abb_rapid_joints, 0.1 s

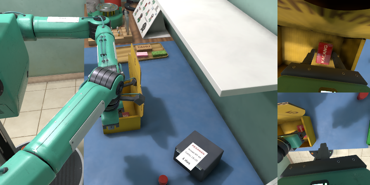R joints 112 68 -102 124 -73 84 -125, 461 -292 136, 1 17 -99, -2 -99 -17, 0. L joints 87 0 -91 92 79 -89 92, 508 -143 22, 14 1 -99, -1 -100 -1, 62. Torso joints 503. Base. Camera 448 -800 706, 16 74 -65, 98 -20 1
T_ROB_R: MoveAbsJ [112.1,68.4,-102.0,123.5,-73.4,84.5,-124.6], vmax, fine, tool0;
T_ROB_R: g_MoveTo 0.0;
T_ROB_L: MoveAbsJ [86.8,-0.4,-91.5,91.8,78.5,-89.4,91.6], vmax, fine, tool0;
T_ROB_L: g_MoveTo 61.6;
Set_torso [503.2];
Set_base [0.0,0.0,0.0];

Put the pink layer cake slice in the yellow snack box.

T_ROB_R: MoveAbsJ [112.4,68.4,-102.1,123.5,-73.3,84.5,-124.5], vmax, fine, tool0;
T_ROB_L: MoveAbsJ [90.3,0.0,-87.9,93.5,82.1,-93.0,92.3], vmax, fine, tool0;
Set_torso [502.3];
Set_base [0.0,0.1,0.0];
